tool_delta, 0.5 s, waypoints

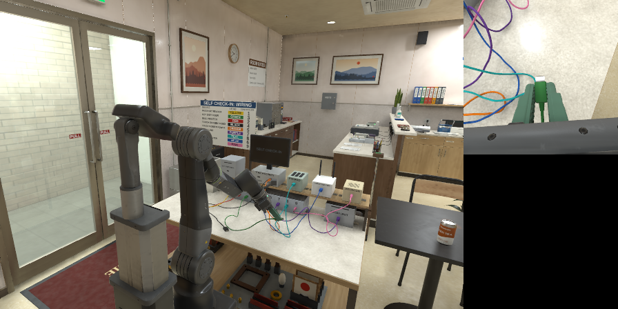R 213 535 1030, 64 76 -1, -1 0 -100, 15. Base. Camera 656, 0 24 97, 100 -2 0

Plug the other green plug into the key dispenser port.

R425399371541499451485 B500500500
